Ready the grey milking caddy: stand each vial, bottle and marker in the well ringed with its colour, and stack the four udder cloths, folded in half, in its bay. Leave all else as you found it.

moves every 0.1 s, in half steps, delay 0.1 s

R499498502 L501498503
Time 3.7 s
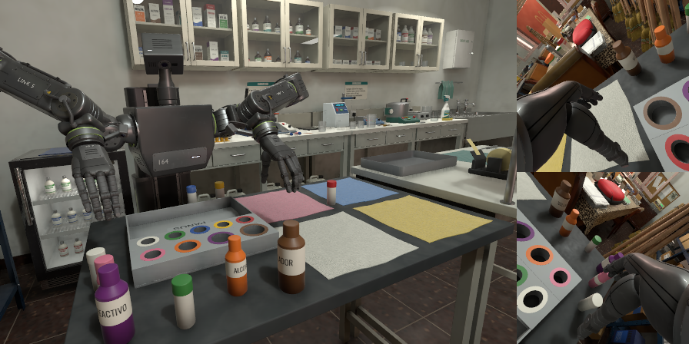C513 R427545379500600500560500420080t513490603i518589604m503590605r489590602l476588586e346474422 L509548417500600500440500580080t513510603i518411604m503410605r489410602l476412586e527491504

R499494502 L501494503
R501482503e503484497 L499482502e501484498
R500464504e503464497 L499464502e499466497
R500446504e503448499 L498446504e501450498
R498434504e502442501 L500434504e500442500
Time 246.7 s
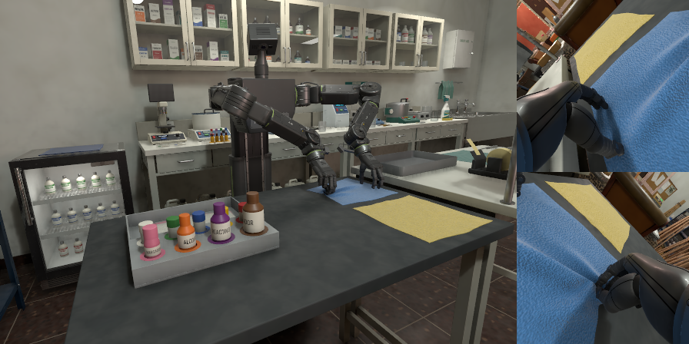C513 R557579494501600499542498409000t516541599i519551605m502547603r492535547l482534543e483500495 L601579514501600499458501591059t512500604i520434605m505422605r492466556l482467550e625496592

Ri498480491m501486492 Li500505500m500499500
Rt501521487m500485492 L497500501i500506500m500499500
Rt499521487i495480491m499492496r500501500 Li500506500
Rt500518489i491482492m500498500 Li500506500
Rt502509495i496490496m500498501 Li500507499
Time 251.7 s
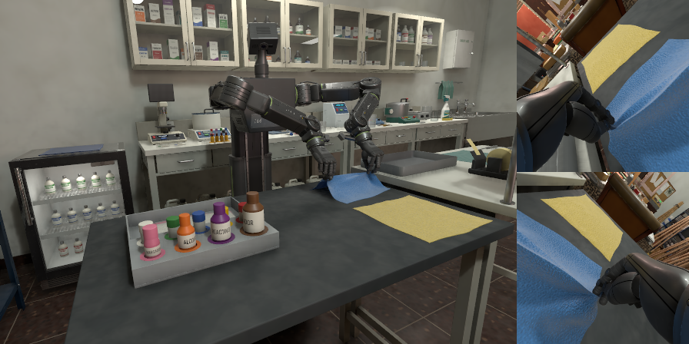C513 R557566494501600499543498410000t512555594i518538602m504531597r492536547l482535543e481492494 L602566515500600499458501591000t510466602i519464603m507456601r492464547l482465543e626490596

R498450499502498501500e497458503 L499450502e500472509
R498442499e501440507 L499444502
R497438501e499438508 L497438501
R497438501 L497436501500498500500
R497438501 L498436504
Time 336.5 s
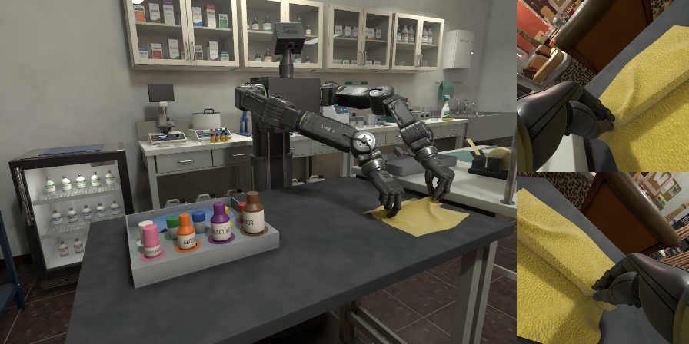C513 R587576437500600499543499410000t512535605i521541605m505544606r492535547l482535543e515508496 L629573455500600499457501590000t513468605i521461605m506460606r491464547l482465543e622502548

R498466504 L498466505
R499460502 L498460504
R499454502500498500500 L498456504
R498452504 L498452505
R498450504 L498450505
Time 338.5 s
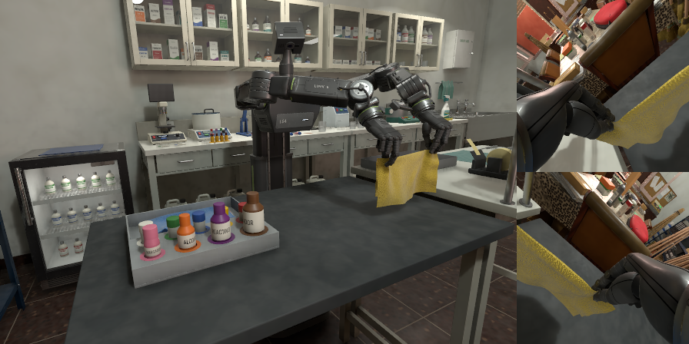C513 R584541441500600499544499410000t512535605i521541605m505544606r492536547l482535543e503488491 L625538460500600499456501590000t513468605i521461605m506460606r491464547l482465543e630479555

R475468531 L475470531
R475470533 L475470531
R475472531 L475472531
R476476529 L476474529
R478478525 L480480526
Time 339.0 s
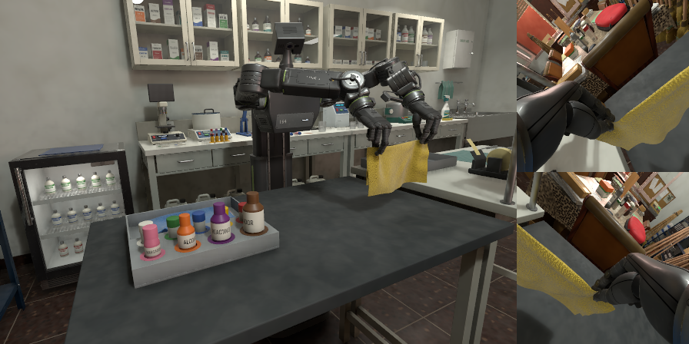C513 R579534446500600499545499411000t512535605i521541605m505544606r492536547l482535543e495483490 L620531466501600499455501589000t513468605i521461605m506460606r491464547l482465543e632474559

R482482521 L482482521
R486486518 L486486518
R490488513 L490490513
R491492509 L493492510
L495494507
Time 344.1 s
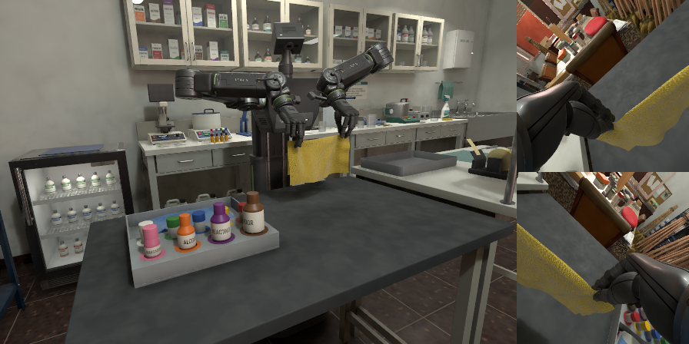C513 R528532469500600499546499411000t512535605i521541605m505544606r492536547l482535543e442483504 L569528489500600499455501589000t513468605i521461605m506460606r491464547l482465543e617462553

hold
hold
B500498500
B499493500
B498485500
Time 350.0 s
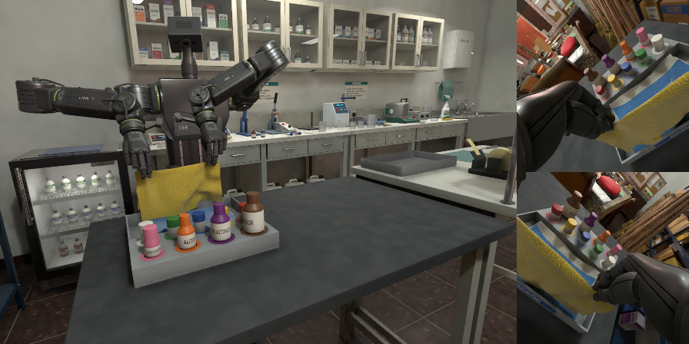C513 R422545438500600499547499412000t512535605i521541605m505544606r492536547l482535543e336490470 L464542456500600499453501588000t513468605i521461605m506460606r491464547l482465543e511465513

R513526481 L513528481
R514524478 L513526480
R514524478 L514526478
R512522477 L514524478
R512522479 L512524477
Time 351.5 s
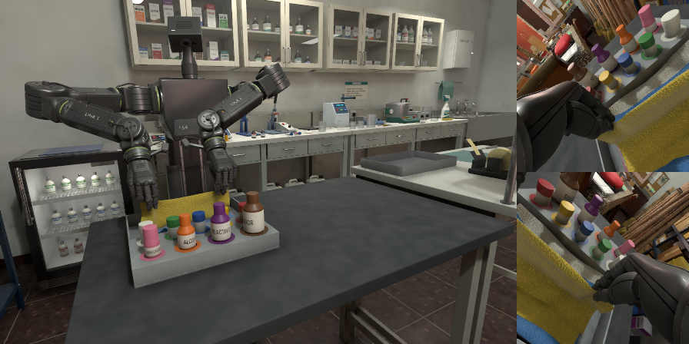C513 R429562423500600500547500411000t512535605i521541605m505544606r492536547l482535543e348493462 L471560441501600499454501589000t513468605i521461605m506460606r491464547l482465543e512483508

R511524481 L513528480e492532492
R511524481 L511528481
R510524483 L510526483
R509522484 L509524484
R507518488 L508522486e495532496
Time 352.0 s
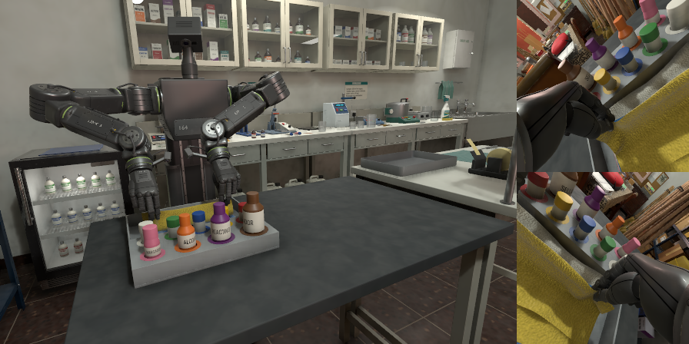C513 R432567419500600499546499411000t512535605i521541605m505543606r492536547l482535543e353495460 L474566436500600500454500589000t513468605i521461605m506460606r491464547l482465543e512490507

R506514492 L507518490e499532497
R505512493 L506514492e500534500
R504508495 L507510494
R503504497 L503506497
R503502499 L503502499
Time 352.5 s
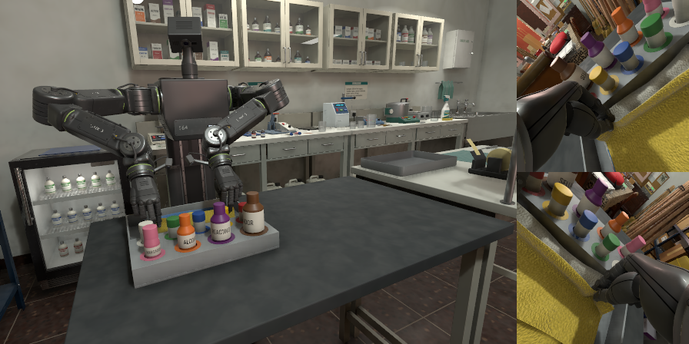C513 R433571416500600499546499411000t512535605i521541605m505543606r492536547l482535543e355497459 L475570433500600499454500589000t513468605i521461605m506460606r491464547l482465543e511495507

hold
hold
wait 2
R503500499 L502500501
R503502497 L503500499
R505502493 L502502496
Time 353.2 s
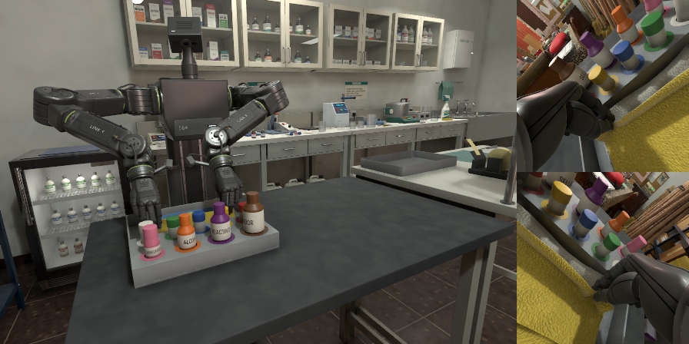C513 R433571416500600499546499411000t512535605i521541605m505543606r492536547l482535543e356497458 L475570433500600499454501589000t513468605i521461605m506460606r491464547l482465543e511496507

R504504491 L502502496
R505504489 L502502496
R504504491 L502502496
R503502493 L503500497
R503500497 L503500499
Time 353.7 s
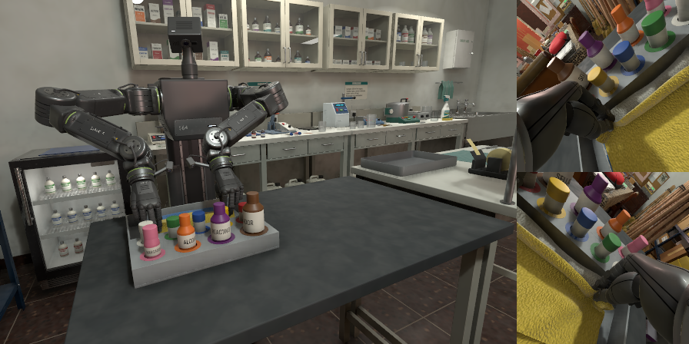C513 R434572413500600499546499411000t512535605i521541605m505543606r492536547l482535543e357498458 L475571432500600499454501589000t513468605i521461605m506460606r491464547l482465543e510497507

R503500499
hold
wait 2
Rt506539476m498481487 Lt505463479i492517491
Rt504527486i496490495m499489492r500499501l500500501 Lt503474487i496509495m498510492r500500501l500500501
Rt502503496i500505499m500503497r500499505l501499504 Lt501495497i499494500m500493498r500501503l501502504
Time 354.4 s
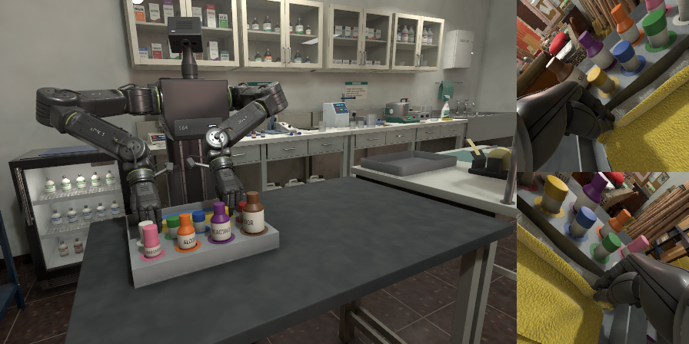C513 R435573413500600499546499411000t512535605i521541605m505543606r492536547l482535543e358498458 L476571431500600499454501589000t513468605i521461605m506460606r491464547l482465543e510497507

Rt501488499i499514501m501512499r500497506l501497505 Lt500508500i500485501m500485499r500501505
Rt502485500i498516501m502513500r500499507l501498505 Lt500511500i500484500m499485499r500501504l501502505
Rt501485501i499513500m502511501r500500504 Lt500512501i499486500m499488500
Rt500494500i499505499m501504500r500501503l500500502 Lt500506500i499494500m500495500r500500502l500500503
Rt500499500i499501500m501502501 Li500499500m500498501
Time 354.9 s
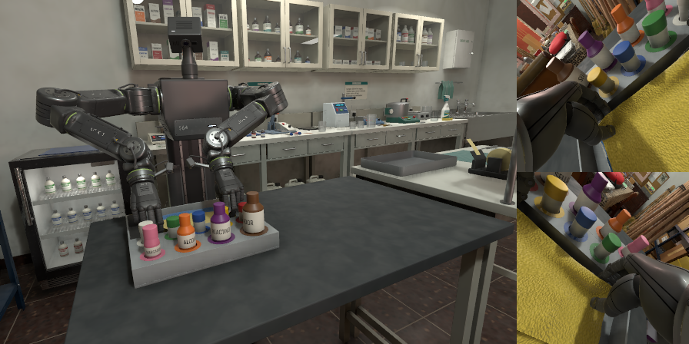C513 R434573413500600499546499411020t513523605i521556606m505556605r492534554l483532549e358498458 L476571431500600499454501589019t513477604i520444605m505445604r492465552l482467548e510497507

Rm500501501 L502500501r500500502l500500501
Li500501500m500499501
R501496503
R501492503 L501494503t500499500m500498501r500500501
R501488503 L501490503
R501482503 L501482503r500501501
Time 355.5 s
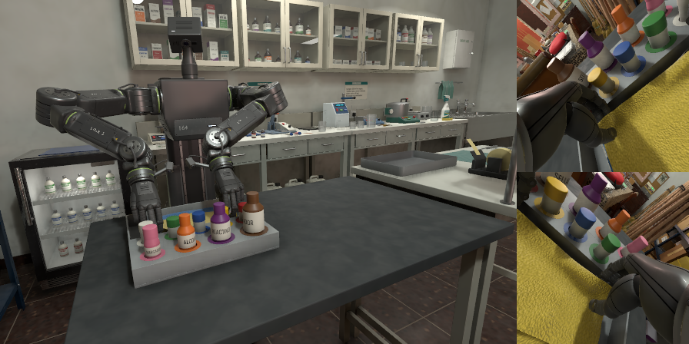C513 R434572413501600499546499411022t513522605i520557606m506557605r492534556l482532550e358498458 L476571431500600499454501589022t513478604i520443605m505443605r492466555l482467550e510497507

R501478503 L501476503
R500470504 L501470503m500501499
R500466504 L500466504
R500460504 L498460504m500501500
R498456505e495476502 L497456507e503488499
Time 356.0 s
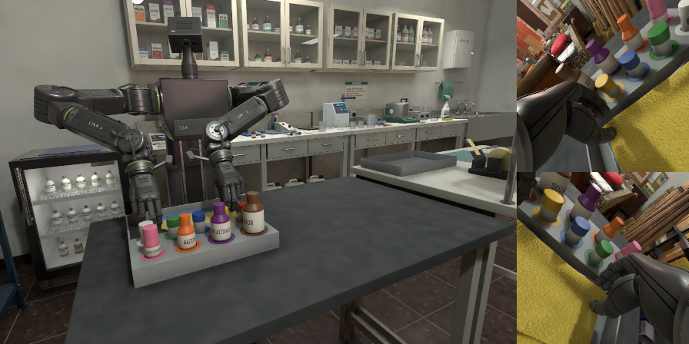C513 R435567413501600499546499411022t513522605i520557606m506557606r492534556l482532550e357496458 L476566431500600499454501589022t513478604i520443605m505443605r492466555l482467550e511495507

R496452509 L498450510e507466505
R496448514m500499500 L496450514
R495452515 L495452515
R495456515 L495456515
R496464514 L494464513
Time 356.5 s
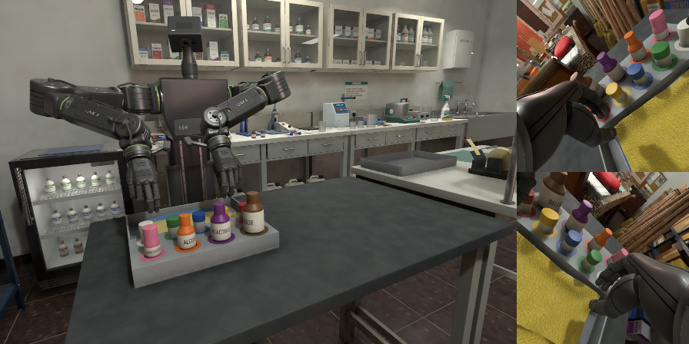C513 R434557414501600499546499411022t513522605i520557606m506556606r492534556l482532550e354491459 L475556433500600499454501589022t513478604i520443605m505443605r492466555l482467550e513488508

R498474510 L497474512
R499484506 L499484508
hold
R500496504
hold
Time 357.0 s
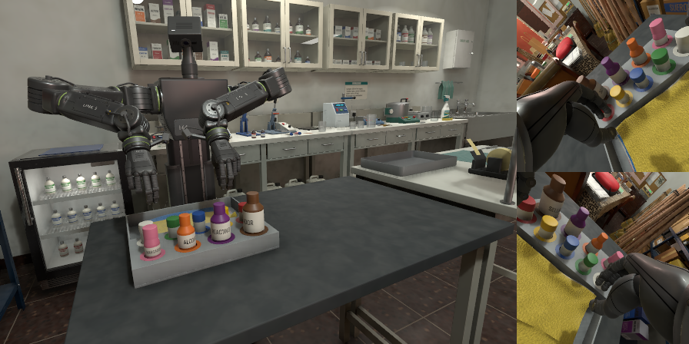C513 R433553416501600499546499411022t513522605i520557606m506556605r492534556l482532550e352490460 L474552434500600499454501589022t513478604i520443605m505443605r492466555l482467550e514485509

hold
Rm500501500 Lt500502500i500499500m500499500
R498494504t500494500i500506500m500506500 L502494505t500507500i500493500m500493500
R498488505t500489500i500511500m500512500 L500488509t500513500i500488500m500488500
R494478508t500484500i500516500m500516500 L501478513t500516500i500484500m500484500
R493472512t500482500i500517500m500517500 L500470520t500518500i500483500m500483500
R489464515t500482500i500517500m500517500 L502462525t500518500i500482500m500482500
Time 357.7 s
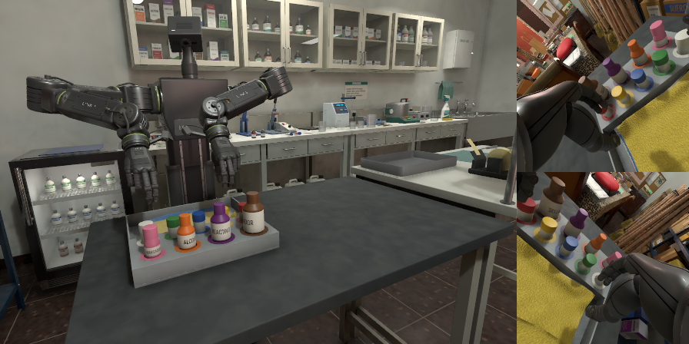C513 R432551416501600499546499411048t513509605i520570606m506570606r492534556l482532550e351489461 L474549435500600499454501589050t513492604i520429605m505429606r492466555l482467550e515484509

R487458520t500483498i500514499m500517499 L503456532t500516499i500487500m500484500
R481452524t500489498 L506450540i500493499e522462520
R476448529i500505499 L509448550i500497499e524454526
R470450533m500502500 L512450556i500497499e523442532
R466454537 L514456563e521438536
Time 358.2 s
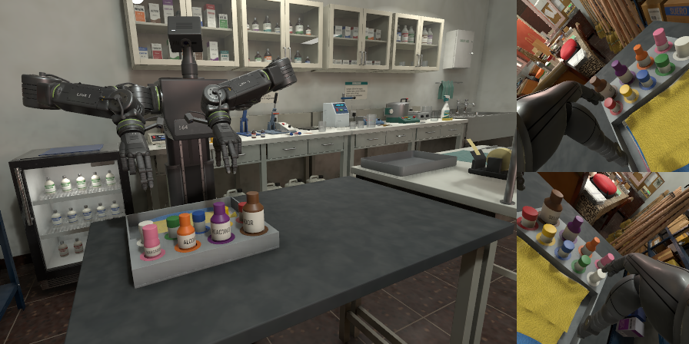C513 R428542420501600499546499411080t513490603i520588605m506590605r492534556l482532550e346487464 L475540443500600499454501589080t513510603i520414605m505411606r492466555l482467550e519477513

R461460539 L518462567e520432539
R457464542 L521470571e521438542
R456470544 L523476571
R456474546 L525480572
R454478545 L526482575e525458548
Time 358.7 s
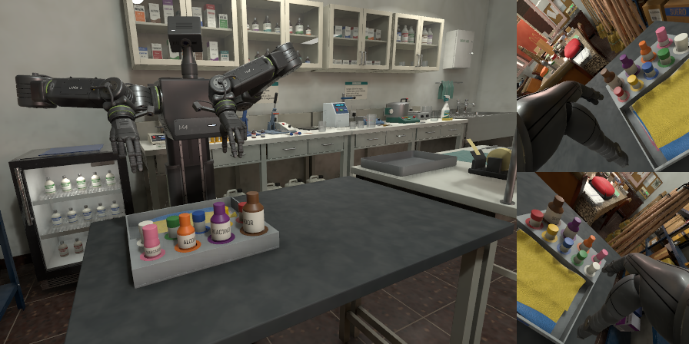C513 R420535429501600499546498411080t513489603i520588605m506590605r492534556l482532550e337486471 L479533456500600498454502589080t513510603i520411604m505411606r492466555l482467550e524465522

R453480547 L526484575e521454551
R453480547 L524482574e521460551
R453480547 L523482576e528474552
R453480547 L526482575e531482553
R456480546 L527484573
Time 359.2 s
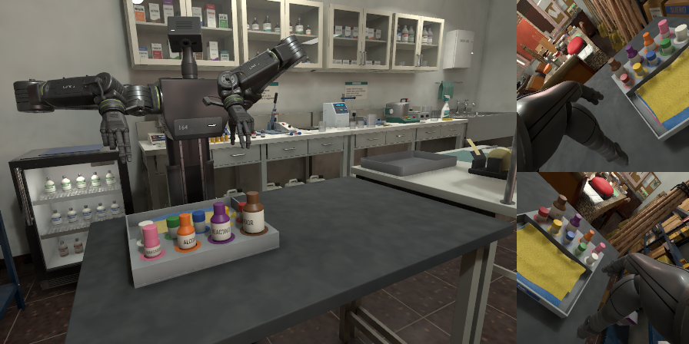C513 R410530438501600499546498411080t513489603i520588605m506590605r492534556l482532550e327490480 L484530471500600498454501589080t513510603i520411604m505411606r492466555l482467550e530457532

R457482542 L524486565
R464484537 L520488559
R469486530 L516490549
R476490524 L512492538
R483492519 L509494528
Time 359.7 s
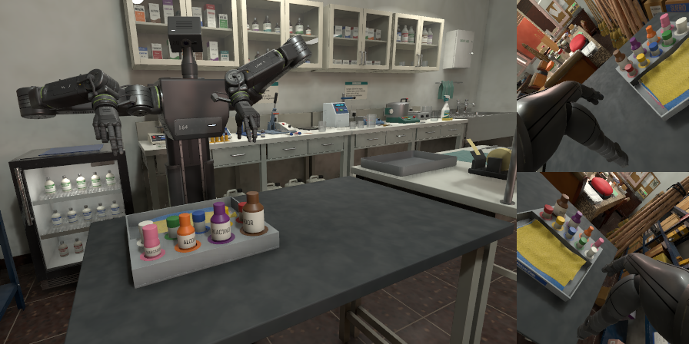C513 R402527445501600499546499411080t513489603i520588605m506590605r492534556l482532550e320494490 L488527483500600499454501589080t513510603i520411604m505411606r492466555l482467550e536455543

R488494512 L506496520
R494496508 L505496513
hold
hold
hold
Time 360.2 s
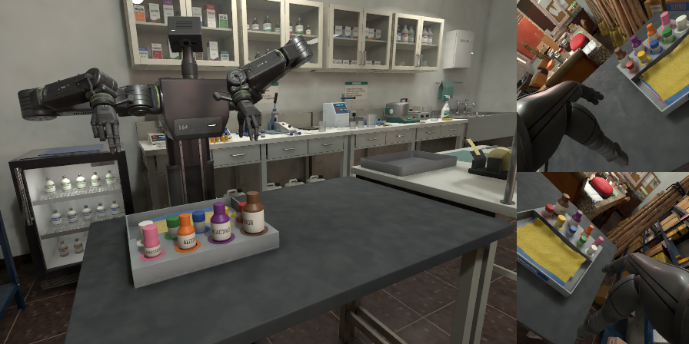C513 R400526447501600499546499411080t513489603i520588605m506590605r492534556l482532550e318496493 L489526486500600499454501589080t513510603i520411604m505411606r492466555l482467550e538455546

hold
hold
hold
hold
hold
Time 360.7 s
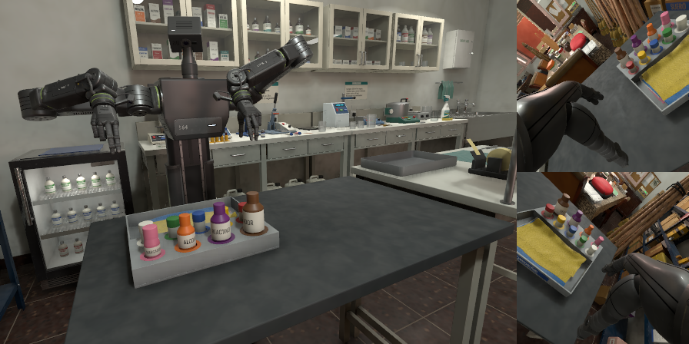C513 R400526447500600499546499411080t513489603i520588605m506590605r492534556l482532550e318496493 L489526486500600499454501589080t513510603i520411604m505411606r492466555l482467550e538454546

hold
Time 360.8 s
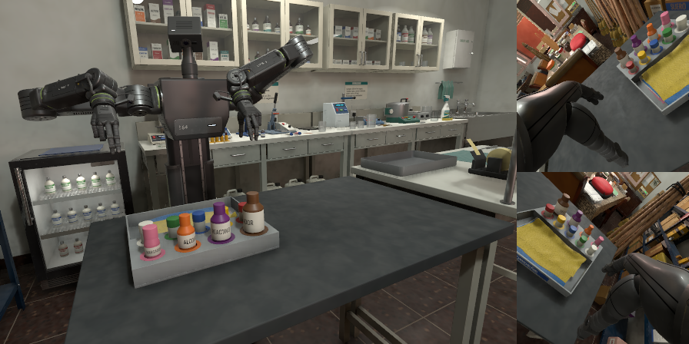C513 R400526447500600499546499411080t513489603i520588605m506590605r492534556l482532550e318496493 L489526486500600499454501589080t513510603i520411604m505411606r492466555l482467550e538454546

hold
hold
hold
hold
hold
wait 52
done
